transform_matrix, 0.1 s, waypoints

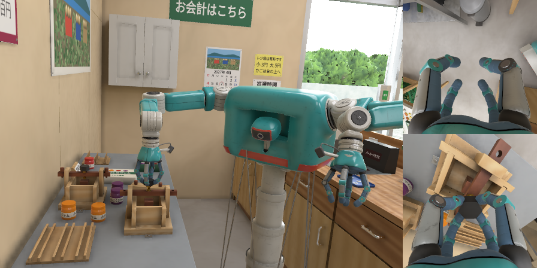R 518 -221 936, 1 1 -100, 82 57 1, 28, tips 0 -20 122, 21 0 122, 0 21 123, -20 0 123. L 421 408 1029, 40 13 -91, 11 -99 -9, 44, tips 0 29 123, 29 0 123, 0 -29 123, -29 0 123. Base. Camera 1294 633 1332, -76 -62 -19, -64 77 6
right matrix: -0.566 0.824 0.013 0.518 0.825 0.566 0.008 -0.221 -0.001 0.015 -1.000 0.936; gripper: 0.028; thumb: 0.000 -0.020 0.122; index: 0.021 0.000 0.122; middle: 0.000 0.021 0.123; ring: -0.020 0.000 0.123
left matrix: 0.910 0.115 0.399 0.421 0.067 -0.989 0.133 0.408 0.410 -0.094 -0.907 1.029; gripper: 0.044; thumb: 0.000 0.029 0.123; index: 0.029 0.000 0.123; middle: 0.000 -0.029 0.123; ring: -0.029 0.000 0.123
base: 0.000 0.000 0.000

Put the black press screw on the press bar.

right matrix: -0.210 0.978 0.012 0.518 0.978 0.210 0.004 -0.220 0.002 0.012 -1.000 0.931; gripper: 0.013; thumb: 0.000 0.002 0.109; index: -0.011 0.000 0.101; middle: 0.001 -0.011 0.101; ring: 0.012 0.000 0.101
left matrix: 0.913 0.109 0.394 0.421 0.060 -0.989 0.133 0.408 0.404 -0.097 -0.909 1.029; gripper: 0.046; ring: -0.030 0.000 0.123
